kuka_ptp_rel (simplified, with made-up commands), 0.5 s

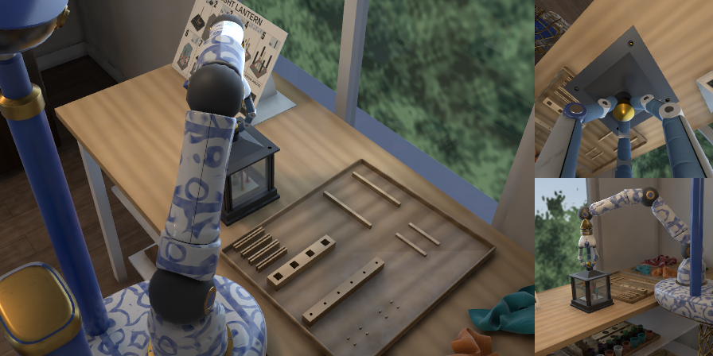R joints -32 32 21 78 -11 72 31, 423 373 226, -1 0 -100, 92 38 -1, 23, tips 0 -19 146, 17 9 146, -17 10 146. Torso joints 578. Base. Camera -212 -591 1135, 45 58 -68, 79 -61 0

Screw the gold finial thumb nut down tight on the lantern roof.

PTP_REL {A1 -4.65, A2 -0.56, A3 -6.95, A4 -0.45, A5 3.93, A6 -0.02, A7 39.79}
GRIP(7.7)
SET_index({index_x -0.9, index_y 0.2, index_z 0.1})
SET_torso({t1 -0.9})
